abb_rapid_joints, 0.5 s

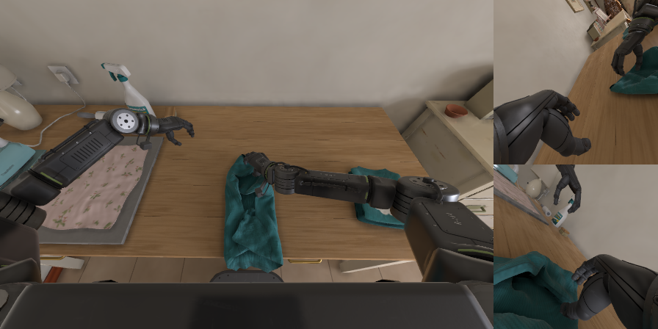R joints 53 38 -90 106 -3 -40 73, 510 -14 841, 32 22 -92, 76 52 39, 40, tips 13 13 105, 18 66 105, 4 66 106, -11 67 102, -24 68 92. L joints 47 55 -50 92 92 -46 -33, 573 221 936, 16 -19 -97, -61 75 -25, 40, tips 12 -13 104, 18 -66 106, 3 -66 106, -10 -66 102, -23 -67 91. Torso joints 743. Base. Head 0 54. Camera 127 1 1403, 58 0 -81, 0 -100 0
T_ROB_R: MoveAbsJ [53.4,37.6,-90.4,106.5,-2.8,-40.0,72.8], vmax, fine, tool0;
T_ROB_R: g_MoveTo 39.9;
T_ROB_R: Set_thumb [12.7,13.2,104.5];
T_ROB_R: Set_index [17.8,65.6,105.3];
T_ROB_R: Set_middle [3.7,65.8,105.6];
T_ROB_R: Set_ring [-10.7,66.6,102.1];
T_ROB_R: Set_little [-23.6,67.9,92.0];
T_ROB_L: MoveAbsJ [46.6,55.2,-50.5,92.3,91.7,-46.1,-32.6], vmax, fine, tool0;
T_ROB_L: g_MoveTo 39.7;
T_ROB_L: Set_thumb [12.3,-13.3,104.3];
T_ROB_L: Set_index [17.6,-65.6,105.5];
T_ROB_L: Set_middle [3.1,-65.6,105.6];
T_ROB_L: Set_ring [-10.5,-65.9,102.5];
T_ROB_L: Set_little [-23.3,-67.4,91.5];
Set_torso [743.3];
Set_base [0.0,0.0,0.0];
Set_head [-0.1,54.4];

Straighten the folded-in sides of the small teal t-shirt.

T_ROB_R: MoveAbsJ [52.0,36.8,-90.1,104.3,-4.5,-38.7,73.2], vmax, fine, tool0;
T_ROB_R: g_MoveTo 39.7;
T_ROB_R: Set_thumb [12.9,13.4,104.5];
T_ROB_R: Set_index [17.8,64.9,105.5];
T_ROB_R: Set_ring [-10.8,66.4,102.1];
T_ROB_R: Set_little [-23.5,67.8,92.0];
T_ROB_L: MoveAbsJ [46.0,55.9,-49.7,91.8,94.0,-46.7,-35.2], vmax, fine, tool0;
T_ROB_L: Set_thumb [12.4,-13.1,104.3];
T_ROB_L: Set_index [17.5,-65.7,105.5];
T_ROB_L: Set_middle [3.2,-66.0,105.7];
T_ROB_L: Set_ring [-10.5,-66.0,102.5];
T_ROB_L: Set_little [-23.2,-67.6,91.5];
